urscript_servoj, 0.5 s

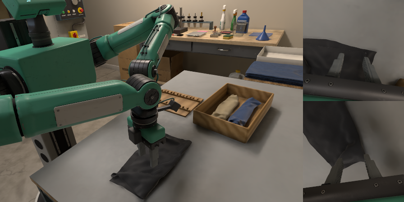R joints 106 33 -104 98 -78 84 -4, 595 -137 104, 0 -2 -100, 92 -40 0, 47. L joints 115 20 -112 109 109 -71 75, 501 24 90, 0 0 -100, 10 99 0, 43. Torso joints 501. Base. Camera 830 -488 514, -45 76 -48, 87 48 -6
servoj([1.8553, 0.5727, -1.8163, 1.7062, -1.3535, 1.4671, -0.0661]) # right
rq_move(146) # right
servoj([2.0052, 0.3473, -1.9597, 1.8940, 1.8942, -1.2380, 1.3103]) # left
rq_move(156) # left
set_torso([0.501])
set_base([0.000, 0.000, 0.0000])

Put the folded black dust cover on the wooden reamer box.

servoj([1.8483, 0.5137, -1.8416, 1.6487, -1.3471, 1.4355, 0.2904]) # right
rq_move(153) # right
servoj([1.9977, 0.3005, -1.9660, 1.8771, 1.8943, -1.2111, 1.3430]) # left
rq_move(163) # left
